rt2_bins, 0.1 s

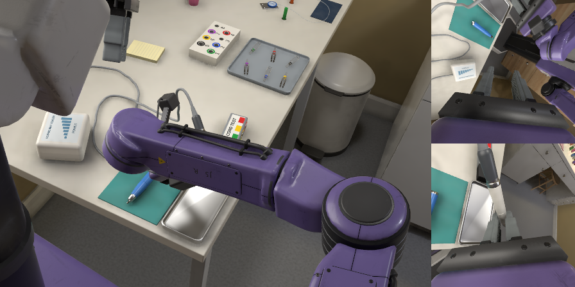R 494 54 118, 63 -32 -71, 35 -70 63, 16. L 499 265 272, -52 -23 -82, -72 -39 57, 40. Camera -42 -197 801, 63 30 -72, 51 -85 10

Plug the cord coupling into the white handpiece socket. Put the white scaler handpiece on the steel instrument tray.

0 126 128 125 134 139 120 255 128 128 128 128 128 128 145
